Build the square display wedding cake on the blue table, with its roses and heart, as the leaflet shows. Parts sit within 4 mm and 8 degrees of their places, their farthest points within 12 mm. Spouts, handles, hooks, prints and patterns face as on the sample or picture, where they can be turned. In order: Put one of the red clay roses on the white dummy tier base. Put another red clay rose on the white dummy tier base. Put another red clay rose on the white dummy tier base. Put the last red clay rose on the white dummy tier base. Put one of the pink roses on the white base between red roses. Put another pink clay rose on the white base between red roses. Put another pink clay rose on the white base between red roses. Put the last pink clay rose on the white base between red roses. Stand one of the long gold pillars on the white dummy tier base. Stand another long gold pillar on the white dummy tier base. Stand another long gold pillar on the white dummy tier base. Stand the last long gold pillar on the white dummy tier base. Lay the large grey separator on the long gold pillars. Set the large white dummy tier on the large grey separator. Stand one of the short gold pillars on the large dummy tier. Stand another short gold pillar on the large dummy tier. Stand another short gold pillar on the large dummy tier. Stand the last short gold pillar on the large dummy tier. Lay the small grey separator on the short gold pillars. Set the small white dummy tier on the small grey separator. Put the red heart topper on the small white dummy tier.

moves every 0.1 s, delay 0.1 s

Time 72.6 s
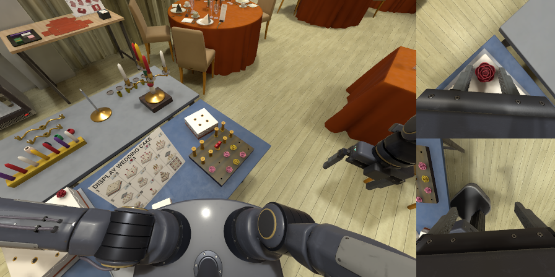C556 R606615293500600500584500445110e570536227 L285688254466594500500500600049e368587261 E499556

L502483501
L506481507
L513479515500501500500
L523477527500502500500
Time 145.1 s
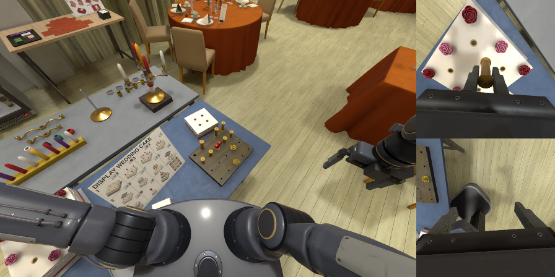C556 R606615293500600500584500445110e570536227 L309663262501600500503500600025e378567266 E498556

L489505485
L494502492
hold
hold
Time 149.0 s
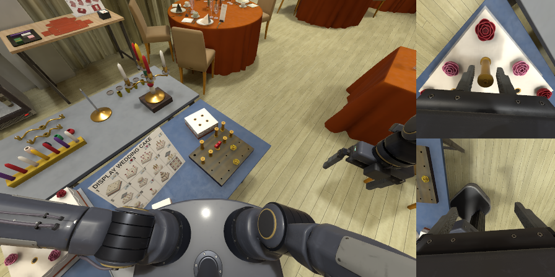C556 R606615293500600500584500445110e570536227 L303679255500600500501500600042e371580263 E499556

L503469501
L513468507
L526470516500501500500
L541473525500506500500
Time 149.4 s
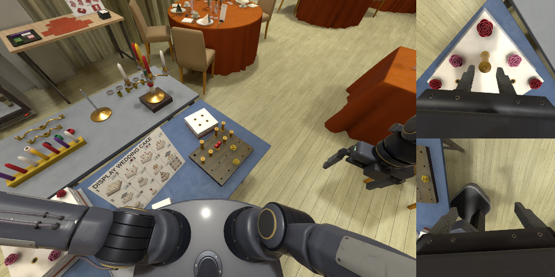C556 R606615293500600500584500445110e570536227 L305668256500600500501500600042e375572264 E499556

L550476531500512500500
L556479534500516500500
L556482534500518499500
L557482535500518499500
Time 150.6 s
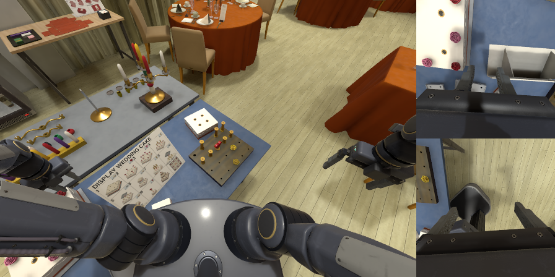C556 R606615293500600500584500445110e570536227 L371645298499600500563500578042e415535258 E499556

L558499536500518500500
L558500536500518500500
L558500536500518499500
L558499537500519499500
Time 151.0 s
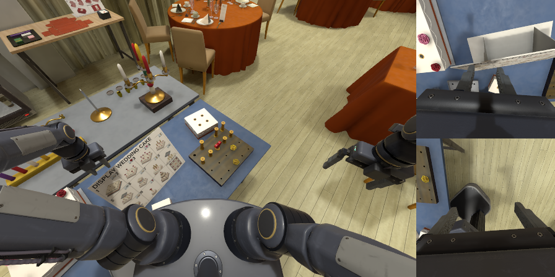C556 R606615293500600500584500445110e570536227 L394645312499600500580501559042e416534258 E499556

L557500535500518499500
L559500536501519499500
L557502535501518499500
L557505536500518500500e499511542
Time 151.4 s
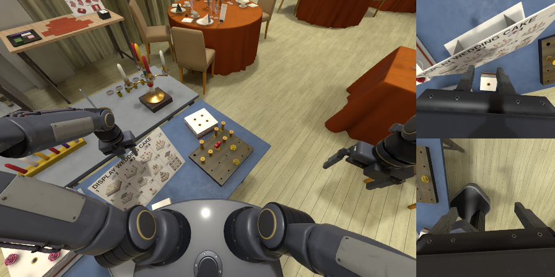C556 R606615293500600500584500445110e570536227 L418645327500600500593500536042e415536268 E499556

L556511535500518500500
L554518534500517499500
L553525532501517499500
L552531532501516500500
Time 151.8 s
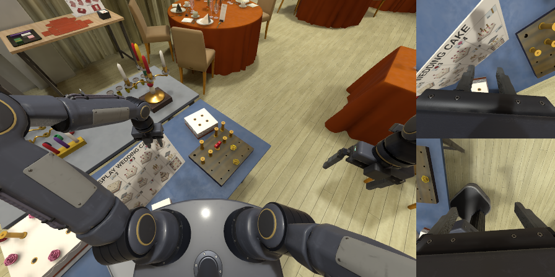C556 R606615293500600500584500445110e569536227 L442649342500600499599501511042e416541287 E499556

L550533531501516500500
L549534530500516499500
L548534529501516499500
L547533529501515500500
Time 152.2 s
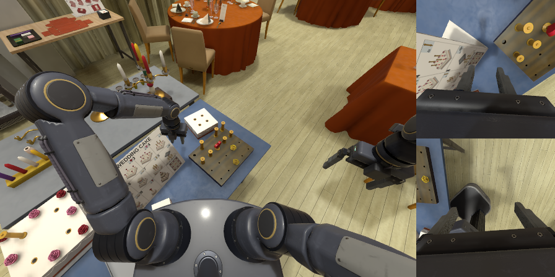C556 R606615293500600500584500445110e569536227 L463663355500600499599500487042e426553310 E499556

L546533529501514500500e531539538
L540528525501510500500
L531523520501505499500
L523516515
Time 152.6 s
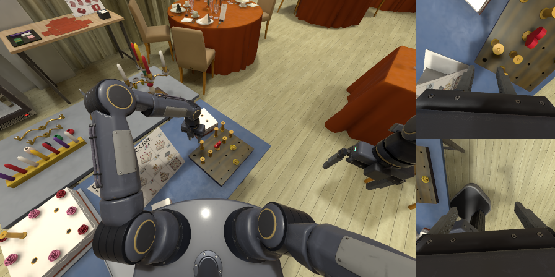C556 R606615293500600500584500445110e569536226 L482676367499600499595501469042e438568325 E498556

L514510509
L506504504
L501501501500500500500
hold
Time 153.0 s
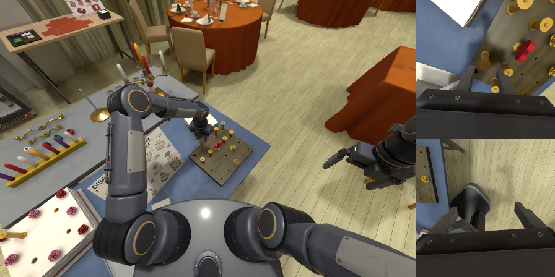C556 R606615293500600500584500445110e569536226 L489681371500600500595500467042e444574329 E499556

hold
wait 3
L498499498
hold
hold
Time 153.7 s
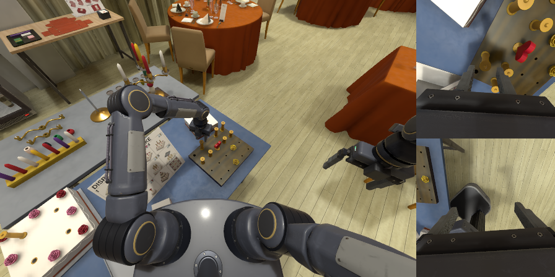C556 R606615293500600500584500445110e569536226 L489681372500600500594500467042e444574329 E499556

hold
L499507499
L499514499
L498517499
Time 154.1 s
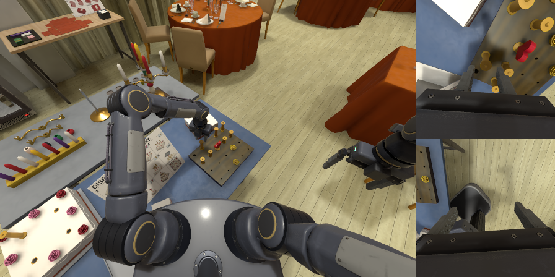C556 R606615293500600500584500445110e569536227 L489682371500600500594500467042e444575329 E499556

L499515499
L499514499
L500513499
L499513499
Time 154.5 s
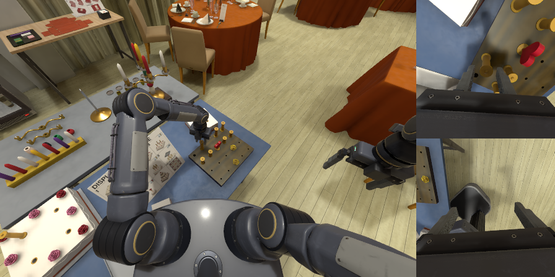C556 R606615293500600500584500445110e569536226 L488689371500600500594500467042e445579331 E499556

L499512499
L499512499
L500511499
L499507499
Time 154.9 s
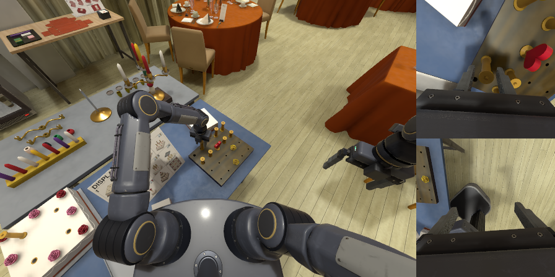C556 R606615293500600500584500445110e569536226 L488695371500600500594500467042e446582333 E499556

hold
hold
L500499499500500500480
hold
hold
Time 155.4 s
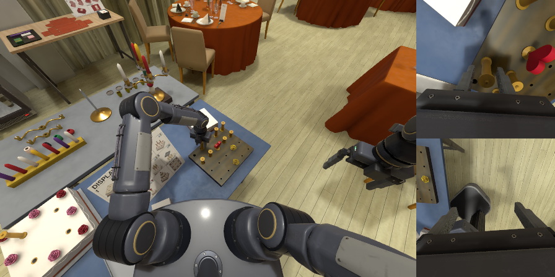C556 R606615293500600500584500445110e569536226 L488697371500600500595500467042e447583333 E499556

hold
hold
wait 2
L499499500501500500495
hold
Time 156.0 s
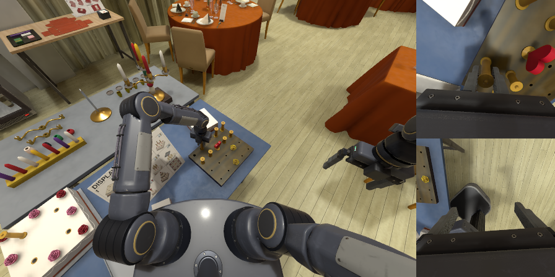C556 R606615293500600500584500445110e569536226 L488697371500600500594500467025e447583333 E499556

hold
hold
L500496499
L500491499
L500483499
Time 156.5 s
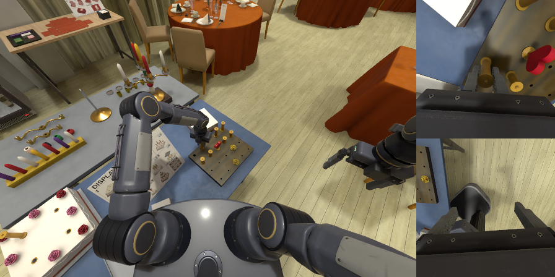C556 R606615293500600500584500445110e569536226 L488696371500600500595500467025e447583333 E499556

L498477498
L491471497
L483467494e480477488
L474460491499498500500e472472483
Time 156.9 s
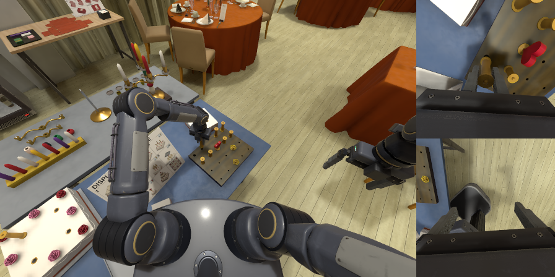C556 R606615293500600500584500445110e569536226 L487687371500600501594500467025e445577330 E499556

L467454488499495500500
L461451486500492500500
L459451485500489500500
L457449484500488500500
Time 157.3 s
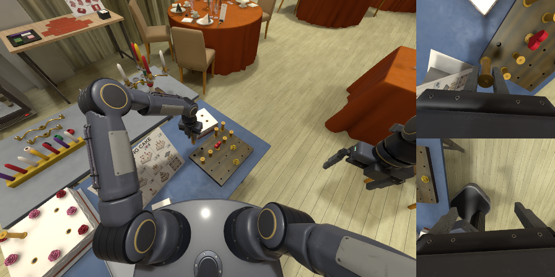C556 R606615293500600500584500445110e569536227 L475670367500600500596500473025e433563321 E499556

L458451483499488500500
L457450483499487500500
L457452482499487500500
L456453481500487500500
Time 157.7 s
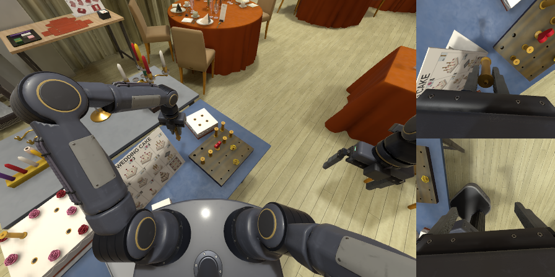C556 R606615293500600500584500445110e569536227 L458649360500600500600500491025e422549304 E499556

L453456480500486500500
L450467477499485500500
L445476475499483501500
L442486472500482501500
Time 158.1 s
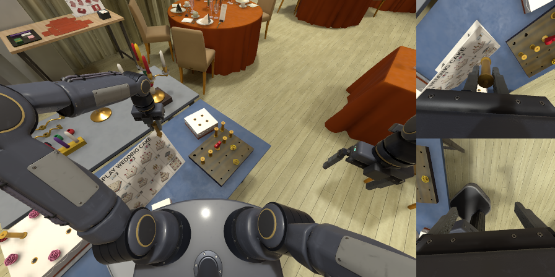C556 R606615293500600500584500445110e569536227 L439632352500600500599500510025e416540285 E499556

L440494470500481500500
L441499470500481500500
L440501469500481500500
L443502469500482501500
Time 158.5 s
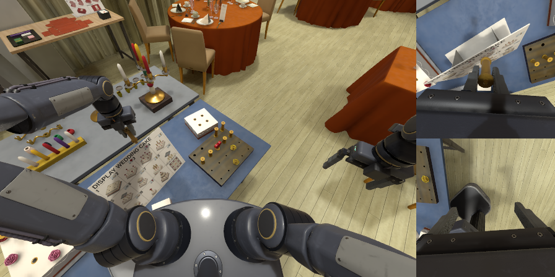C556 R606615293500600500584500445110e570536227 L414629341500600500593500537025e414536270 E498556

L442504467500482500500
L445509467499482500500
L445514467499482500500
L447519467500483501500
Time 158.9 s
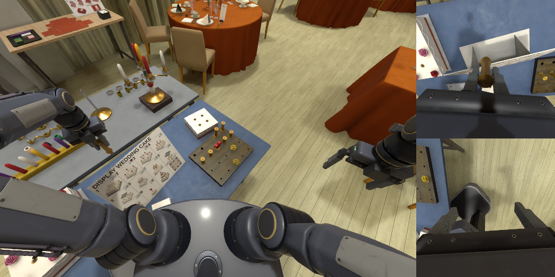C556 R606615293500600500584500445110e570536227 L391631327501600500580499559025e414535263 E499556

L448523467500483501500
L450525467500483501500
L449526465500483501500
L450526465500483500500e479513508
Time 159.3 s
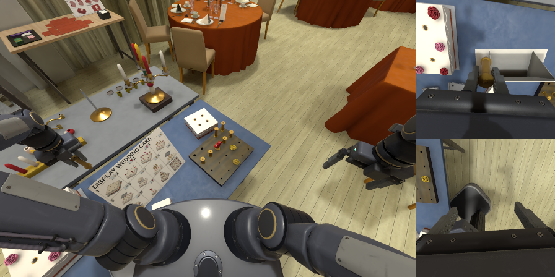C556 R606615293500600500584500445110e570536227 L369640314500600500563500577025e411537265 E498556

L451526465500483500500
L451527464500483501500
L452526464500484501500
L454525464500484501500
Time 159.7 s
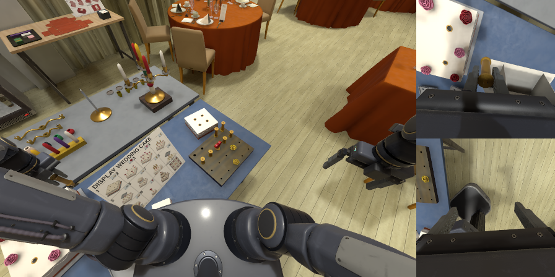C556 R606615293500600500584500445110e570536227 L349651299500600500542500591025e401544268 E499556

L456524464500484500500
L463520470500489501500
L470517474500494501500
L480512482
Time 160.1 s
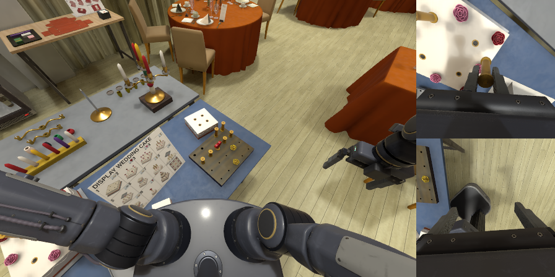C556 R606615293500600500584500445110e570536227 L331661285500600500523500597025e390553270 E498556

L487507488500499500500
L494503494
hold
L501499500
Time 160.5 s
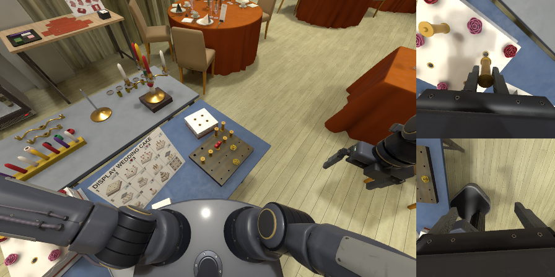C556 R606615293500600500584500445110e570536227 L324665280500600500521500598025e385558269 E499556

hold
L501500500
L501504500
L501510500
L501518500
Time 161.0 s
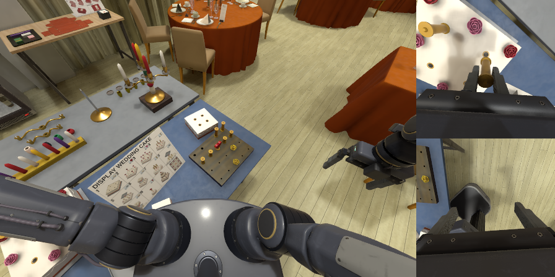C556 R606615293500600500584500445110e570536227 L324666280500600500521500598025e385559269 E499556

L501523500
L501520499
L500514499
L500509500
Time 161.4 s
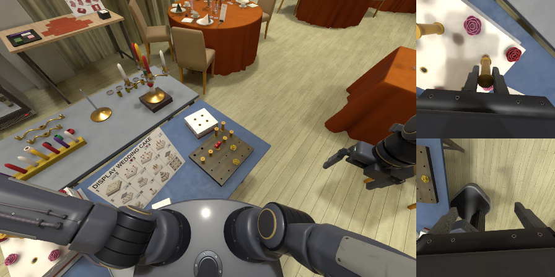C556 R606615293500600500584500445110e570536227 L324674280500600500521500598025e382563270 E499556

L501509500
L501510500
L500511500
L500510500
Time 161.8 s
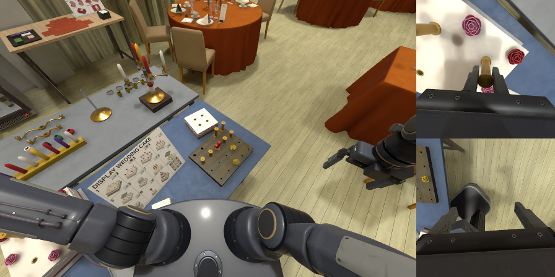C556 R606615293500600500584500445110e570536227 L324678280500600500521500598025e380565271 E499556

L500508500
hold
hold
L500501500
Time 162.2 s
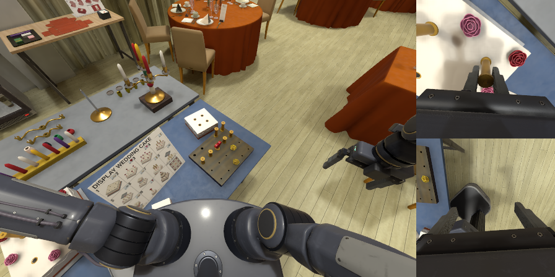C556 R606615293500600500584500445110e570536227 L324680280500600500521500598025e379567271 E499556

L500500500500500500517
L500499500
hold
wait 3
L501498499
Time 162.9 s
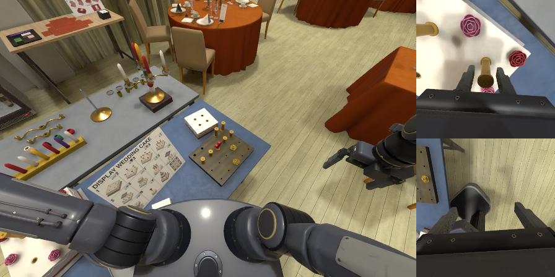C556 R606615293500600500584500445110e570536227 L324680280500600500521500598042e379567271 E499556

L501490499
L501481500
L501473500
L503470501
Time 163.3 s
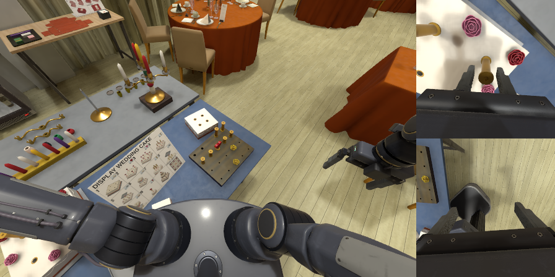C556 R606615293500600500584500445110e570536227 L324677280500600500521500598042e381564271 E499556

L513468507
L526469515500501500500
L540471524500506501500
L549474530500511501500
